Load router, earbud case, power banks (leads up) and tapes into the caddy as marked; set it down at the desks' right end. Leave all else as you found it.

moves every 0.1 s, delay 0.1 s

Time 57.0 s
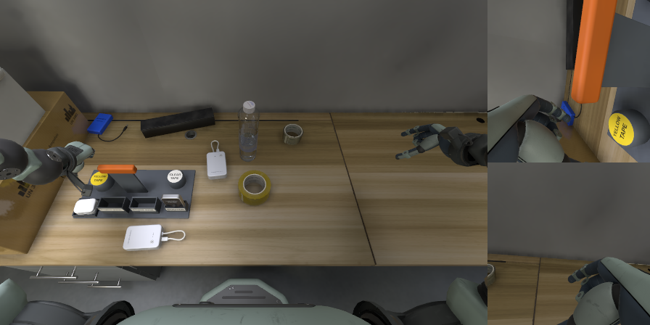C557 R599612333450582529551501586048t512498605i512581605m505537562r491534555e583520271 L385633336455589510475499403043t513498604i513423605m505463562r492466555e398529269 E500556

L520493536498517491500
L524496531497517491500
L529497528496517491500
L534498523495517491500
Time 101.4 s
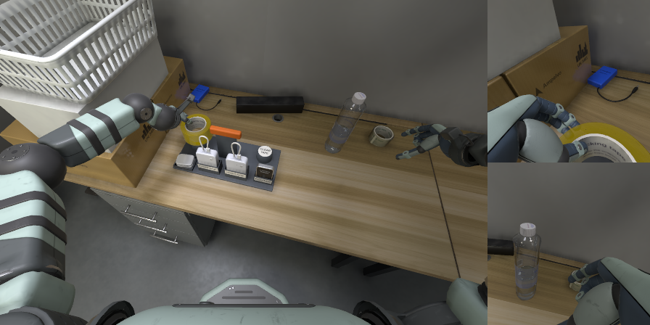C557 R599612332450582529551501586048t512498605i512581605m505537562r491534555e583519270 L449645384545583533571490430012t513473604i520449605m505448604r492464547e407583296 E500556

L500498499
hold
hold
L499502497501500502500
L499505496502500504500
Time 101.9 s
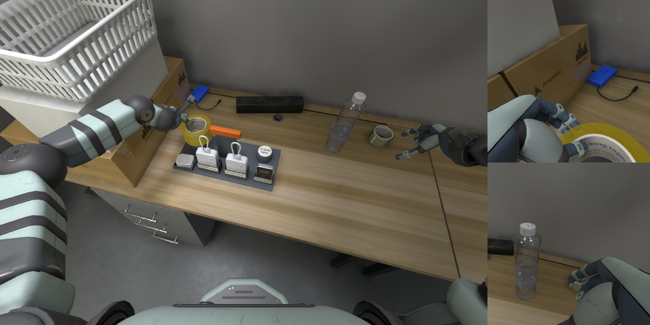C557 R599612332450582529551501586048t512498605i512581605m505537562r491534555e583519270 L449645384544583534571491430012t513473604i520449605m505448604r492464547e407583296 E500556

L499507497
L499507498
L499508499
L500509499
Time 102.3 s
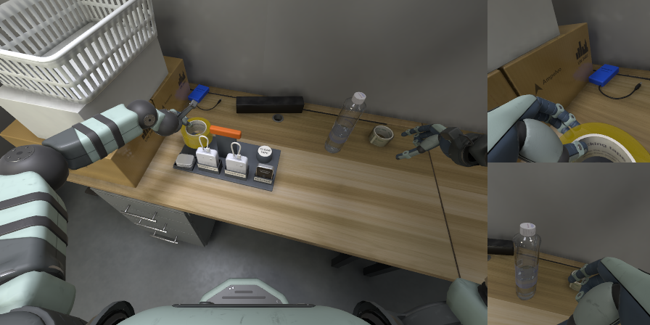C557 R599612332450582529551501586048t512498605i512581605m505537562r491534555e583519270 L448648384541584535571494430012t513473604i520449605m505448604r492464547e408584296 E500556

L500511499
L499514498
L499515499
L500515499
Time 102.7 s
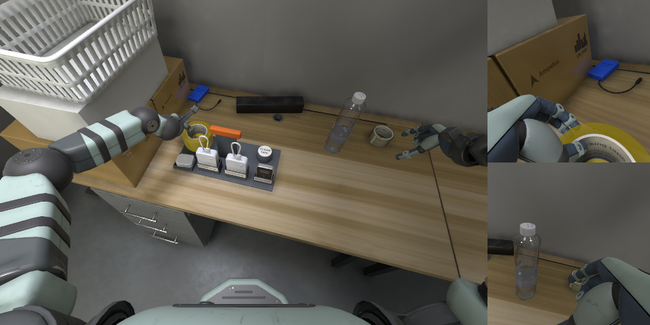C557 R599612332450582529551501586048t512498605i512581605m505537562r491534555e583519270 L448654384541584535571494430012t513473604i520449605m505448604r492464547e409587296 E500556

L500511499
L500505499
hold
hold
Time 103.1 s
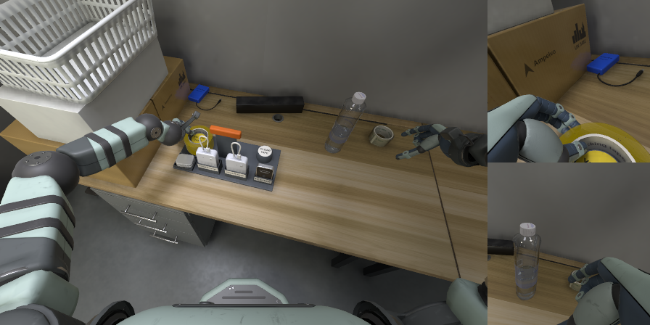C557 R599612332450582529551501586048t512498605i512581605m505537562r491534555e583519270 L449658384541584535571494430012t513473604i520449605m505448604r492464547e410589296 E500556

hold
Rt500496499i501505498m500501504r500500501
Rt501486497i502515495m499510521r500499511
Rt500478491i504524489m498539535r498520535
Rt499476486i504524486m498566526r498553540
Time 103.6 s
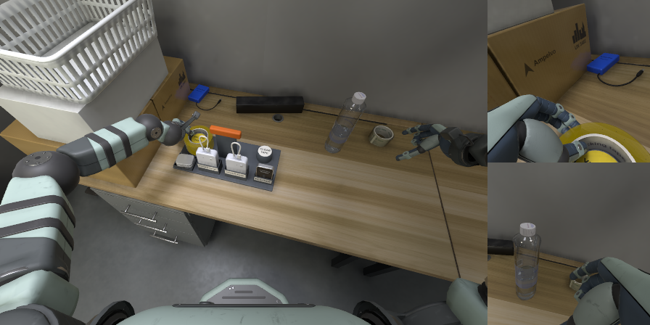C557 R599612332450582529551501586071t513486602i514594601m504546583r491533569e583519270 L448658384541584535571494430012t513473604i520449605m505448604r492464547e410589296 E500556

Rt498483488m499565508r497576520
Rt498491492r500561499
Rt500496496
Ri501501499r501511494
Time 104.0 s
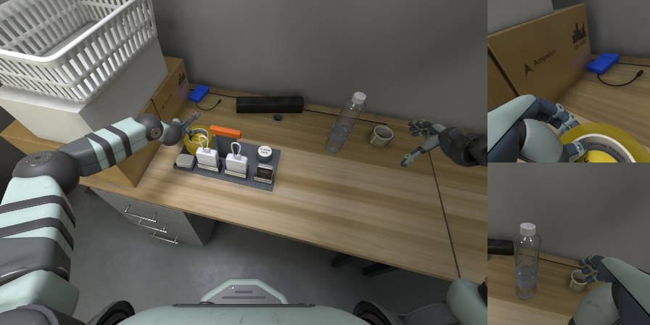C557 R599612332450582529551501586080t511469590i517610590m503610592r489607590e583519270 L448658384541584535571494430012t513473604i520449605m505448604r492464547e410589296 E500556

R500500500t502501501i501498502m500498502r500499502 L500499498t503477490i498510496m500510495
R503502504500502500500t501505504i500494505m500494505r500494506 Lt501492498i499503499m500504499
R508506510500505500500t501508506i500491507m500490507r500489508 L500498498t500501500i500499500m499500500
R515513520500510500500t500510508i500489508m500489508r500494504 L500498498m499500500
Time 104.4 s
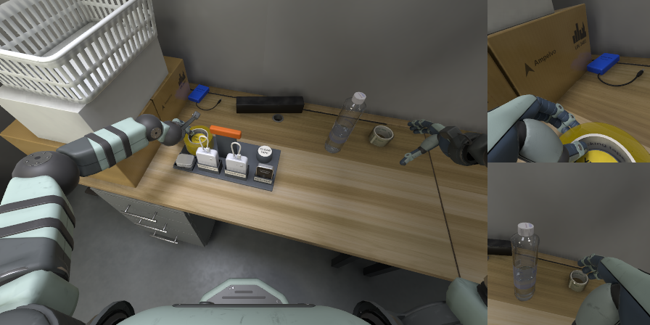C557 R600613335451582530553501585080t512473593i518605594m503605596r490604594e583521272 L448658384541584535571494430014t513473604i520447605m505447605r492464547e410588296 E500556

R522518529500515500500t500509506i500495504m500495504r500494504 L500496497t500501500m500499500
R525521534501518500500t500506504i500495503m500496503 L499491497t500501500i500499500
R525521535501520499500t500506503i500493503m500496501r500497502 L498484495t500503500i500498500m501498500
R526521535501520499500t500494496i500498501m500498501 L494473485t500508500i500493500m500493500r500501502
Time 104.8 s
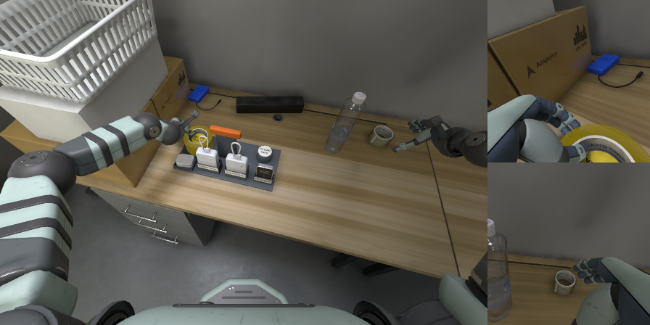C557 R611623350461582542574501567080t512483600i518595600m503597601r490598598e583529281 L448653382542584535571494430019t513476604i520445605m505444605r492464547e408587295 E500556

R526521536501519499500t500496497 L489466472500501500500t500510500i500491500m500489499r500502505
R527523537500518500500t500499500 L483467459501505501500t500507500i500493500m500492500r500502505e463485474
R527524538500517500500t500515506i500493503m500495501 L481475451501509501500m500497500r500502505e457492464
R526526538500517499500t500499500i500500501m501500500 L480485446501512500500m500501500r500501504e456494456
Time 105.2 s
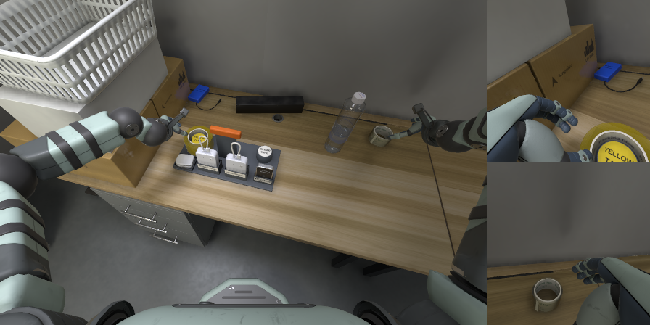C557 R623633367472582550588501547080t512485601i518594601m503595601r490598598e583542291 L442642366544584533565496424035t513484604i520437605m505436605r492466553e393581285 E500556

R523529537501517499500t500500499i500501500m500501500 L481492444501513500500r500500503e460493452
R518534532501516499500t500496498 L481497443501513500500e464497447
R513536526500514500500 L482499444501512500500r500500501
R506530517500509500500 L482502444501512500500
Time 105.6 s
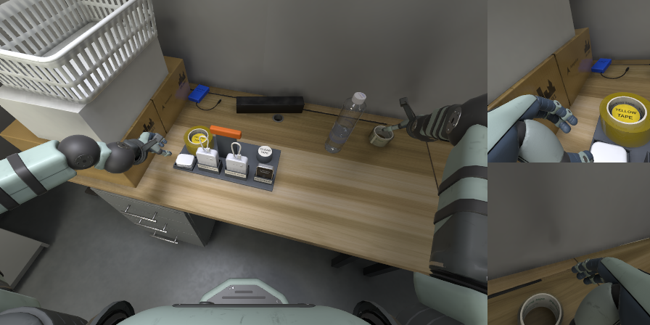C557 R630646379483582555595500530080t512482599i518596600m503597601r490598598e582563298 L435640345548583527553497415035t513484604i520437605m505437605r492466555e378579263 E500556

R502521509500505500500 L481504444501512500500
R499510503 L480504443501513500500
L480504444501514500500
L479505446501515499500
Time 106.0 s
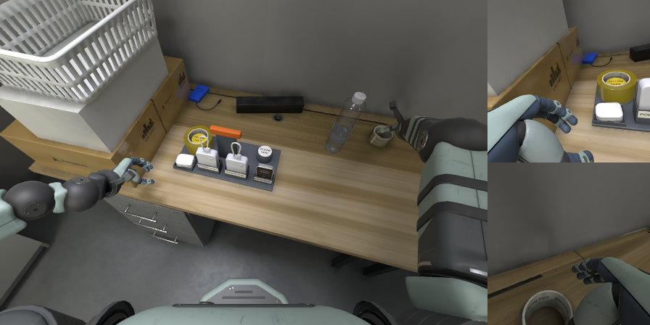C557 R631651382485582555597501526080t512482599i518597600m503597601r490598598e582572300 L427642322552583519536498407035t513484604i520437605m505437605r492466555e371576237 E500556

L477506447501516499500
L475506450501518499500
L473507453501519500500e508485459
L469508458501517500500
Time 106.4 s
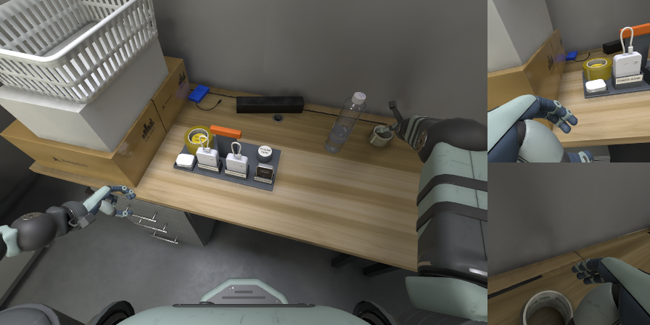C557 R631651382485582555597500526080t512482599i518597600m503597601r490598598e582572300 L417644302556582506513499401035t513484604i520437605m505437605r492466555e373571215 E500556

L465508462501514499500
L463508464501508499500
L464508465
L472507472500501500500
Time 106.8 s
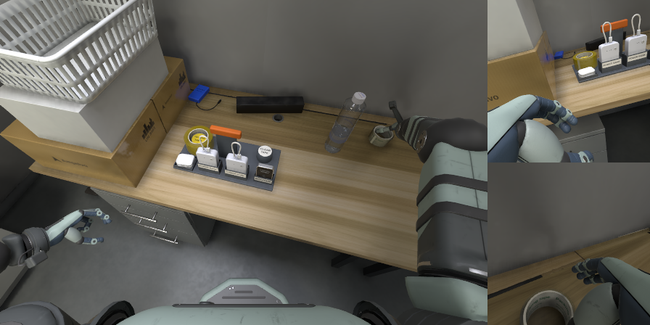C557 R631651382485582555597500526080t512482599i518597600m503597601r490598598e582572300 L402648286557582500500500400035t513484604i520437605m505437605r492466555e376567205 E500556

L482504482
L492502491
hold
hold
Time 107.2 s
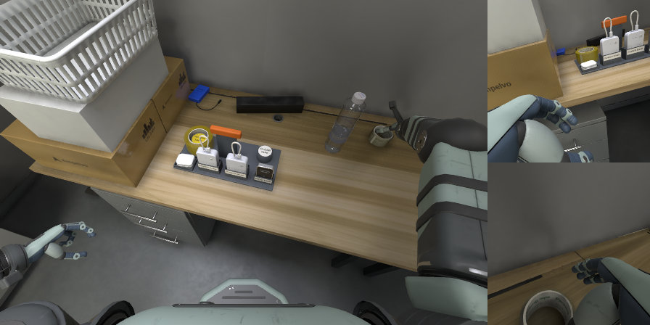C557 R631651382485582555597500526080t512482599i518597600m503597601r490598598e582572300 L397649281557582500499500400035t513484604i520437605m505437605r492466555e377566203 E500556

hold
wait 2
L502500500
hold
L501499500
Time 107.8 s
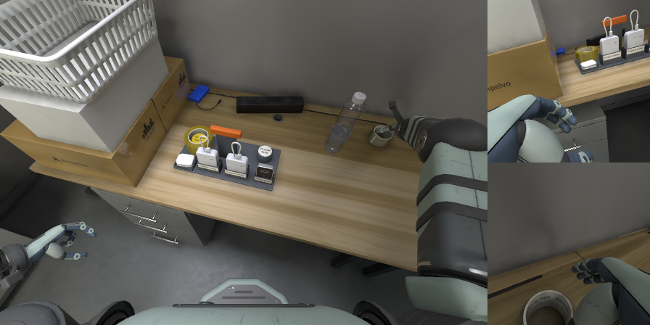C557 R631651382485582555597500526080t512482599i518597600m503597601r490598598e582572300 L398649282557582500499500400035t513484604i520437605m505437605r492466555e377566203 E500556

hold
hold
R500505500
R499511501
R499518503501499499500
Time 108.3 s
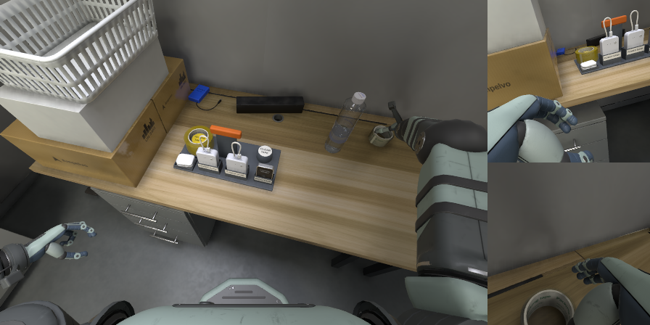C557 R631654382485582555597500526080t512482599i518597600m503597601r490598598e582575300 L398649282557582500499500400035t513484604i520437605m505437605r492466555e377566203 E500556

R499519505
R499519504
R499515504
R499511502
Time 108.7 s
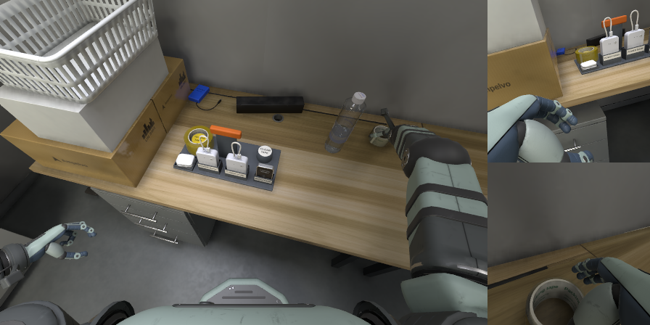C557 R630661385485582556596499527080t512482599i518597600m503597601r490598598e581585299 L398649282557582500499500400035t513484604i520437605m505437605r492466555e377566203 E500556

R500507501
hold
hold
hold
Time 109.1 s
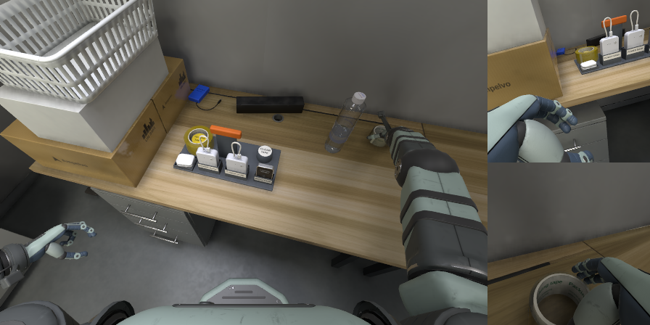C557 R630663385485582556596499527080t512482599i518597600m503597601r490598598e581589298 L398649282557582500499500400035t513484604i520437605m505437605r492466555e377566203 E500556

Rt500503502i500495503m500496502r500496502
Rt500506504i500491504m500493504r500493504
Rt500509505i500489505m500490504r500490504
Rt500510504i500488503m500489502r500489502
Rt500511502i500490501m500488500r500489501
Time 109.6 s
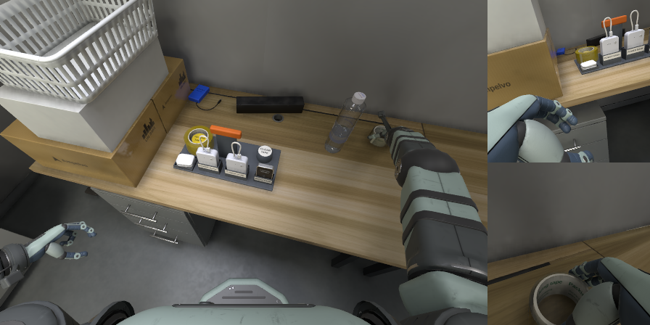C557 R630663385485582556596499527080t512489603i518587605m503587605r490588602e581589298 L398649282557582500499500400035t513484604i520437605m505437605r492466555e377566203 E500556

Rt500501500i500499500m500489500r500489500
Rt500505501i500499501m500501500r500496500
Rt500512503i500495502m500502501
Rt501522504i500489503m500500501
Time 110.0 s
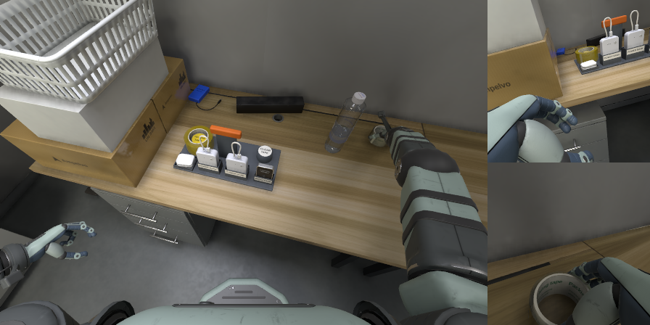C557 R630663385485582556596499527078t512493604i518585605m503583605r490579602e581589298 L398649282557582500499500400035t513484604i520437605m505437605r492466555e377566203 E500556

Ri499487502m500497500
Rt501520503i499483502m500494500r500499500
R500499499i499481502r500498500
R500497499i499484502
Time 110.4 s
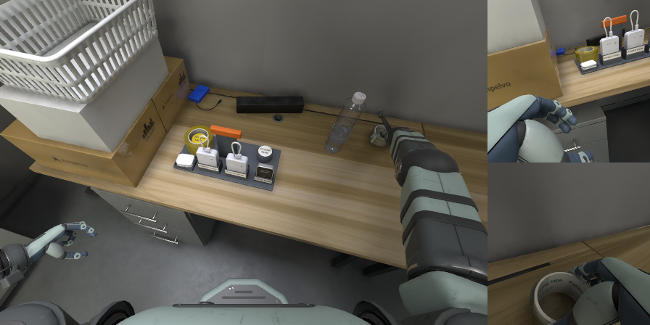C557 R630663385485582556596499527076t513495605i518584605m503583605r490580602e581589298 L398649282557582500499500400035t513484604i520437605m505437605r492466555e377566203 E500556

R500494499r500496501
R498489497
R496482495
R492478490500499500500i500486502r500498500
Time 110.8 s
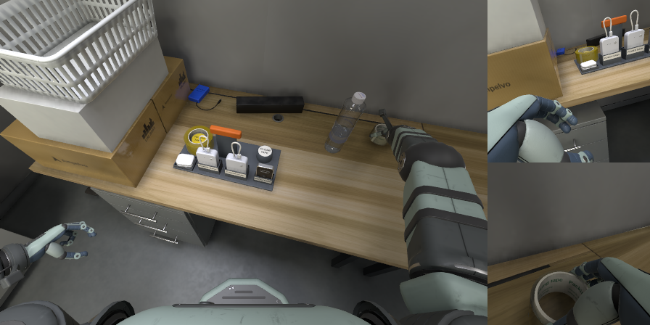C557 R629659385485582556596499527076t513494605i517584605m503583605r490579602e581582300 L398649282557582500499500400035t513484604i520437605m505437605r492466555e377566203 E500556

R487476484500497500500
R482477477500495500500
R477479472499493500500e490453499
R472483466499492500500t499520502e490456496
